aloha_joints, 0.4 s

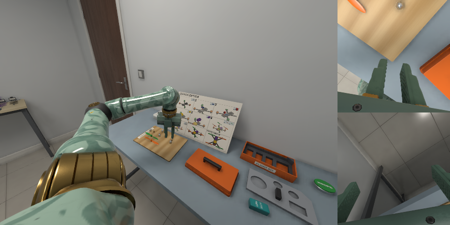R joints 149 81 -133 125 -117 107 -173, 397 -379 137, 0 -1 -100, 0 100 -1, 110. L joints -11 86 32 112 133 -123 -67, 395 484 138, 0 -1 -100, 76 -65 0, 22. Torso joints 236. Base. Head 60 26. Camera 156 80 500, 45 78 -44, 86 -50 0
[-0.194, 1.507, 0.566, 1.950, 2.323, -2.150, -1.178, 0.20, 2.593, 1.407, -2.327, 2.174, -2.050, 1.869, -3.021, 1.00, 0.236, 0.000, 0.000, 0.000, 1.044, 0.458]

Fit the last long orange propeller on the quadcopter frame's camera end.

[-0.195, 1.513, 0.563, 1.949, 2.323, -2.145, -1.179, 0.20, 2.593, 1.408, -2.327, 2.172, -2.049, 1.867, -3.023, 1.00, 0.236, -0.012, 0.002, 0.043, 1.043, 0.458]
